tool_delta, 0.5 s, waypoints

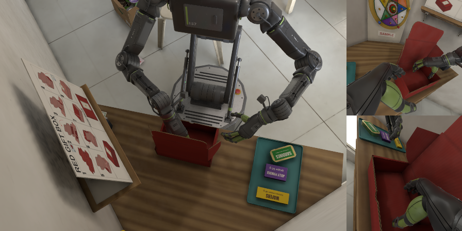R -96 1407 522, 1 100 -1, 53 -1 -85, 86, tips 15 -1 125, 21 98 125, 4 101 125, -12 99 121, -28 97 106. L 108 1320 534, -72 58 39, 43 -6 90, 80, tips 15 1 124, 21 -94 126, 4 -94 125, -13 -95 122, -28 -96 107. Base. Camera 2315, -9 91 40, 100 9 0

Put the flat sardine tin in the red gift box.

R508449436492500500495t500501499i500498501m500496500r500496500l500498501 L483496485496463518500t500500500m500500500r500500500l500500500 B500500500
